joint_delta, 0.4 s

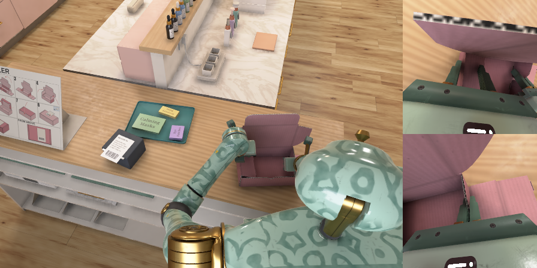R joints 66 33 -88 105 47 -89 108, 541 -121 18, 63 -1 -78, -1 -100 0, 3. L joints 44 15 -39 101 64 -111 79, 546 76 68, 41 -22 -89, -8 -98 20, 38. Torso joints 300. Base. Camera -141 220 1007, 64 1 -76, -1 -100 -2

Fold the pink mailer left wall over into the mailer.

R492496493489483513500501 L468495421517301524549481 T499 B500500500
